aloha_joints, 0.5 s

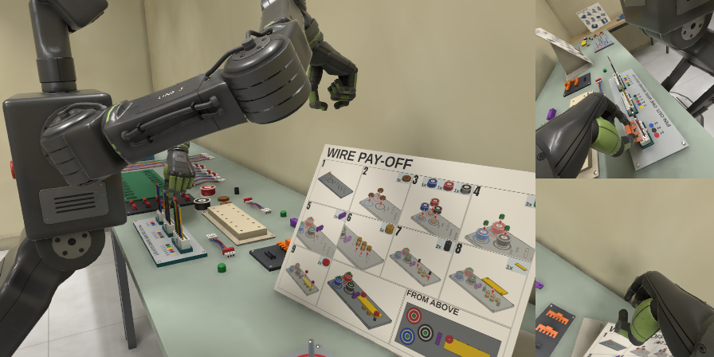R joints 113 47 -80 103 -100 92 -125, 503 -193 326, 0 0 -100, 100 0 0, 7, tips 17 31 107, 18 62 108, 7 44 74, -10 40 66, -21 39 60. L joints 83 84 -95 123 124 -71 -57, 258 261 73, -29 -2 -96, 0 100 -2, 8, tips 17 -29 124, 17 -58 126, 7 -45 63, -10 -43 56, -22 -41 51. Torso joints 356. Base. Camera 10 -964 424, 40 88 -24, 91 -42 -5
[1.451, 1.472, -1.662, 2.139, 2.170, -1.236, -0.990, 0.08, 0.017, -0.029, 0.124, 0.017, -0.058, 0.126, 0.007, -0.045, 0.063, -0.010, -0.043, 0.056, -0.022, -0.041, 0.051, 1.965, 0.817, -1.392, 1.793, -1.745, 1.601, -2.181, 0.07, 0.017, 0.031, 0.107, 0.018, 0.062, 0.108, 0.007, 0.044, 0.074, -0.010, 0.040, 0.066, -0.021, 0.039, 0.060, 0.356, 0.000, 0.000, 0.000]

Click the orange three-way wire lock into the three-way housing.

[1.438, 1.501, -1.664, 2.164, 2.177, -1.227, -1.022, 0.00, 0.019, -0.047, 0.118, 0.019, -0.040, 0.119, 0.007, -0.045, 0.063, -0.010, -0.043, 0.055, -0.021, -0.041, 0.051, 1.965, 0.817, -1.392, 1.794, -1.745, 1.601, -2.181, 0.08, 0.017, 0.031, 0.107, 0.017, 0.062, 0.108, 0.007, 0.044, 0.073, -0.010, 0.040, 0.066, -0.022, 0.039, 0.059, 0.356, 0.000, 0.000, 0.000]
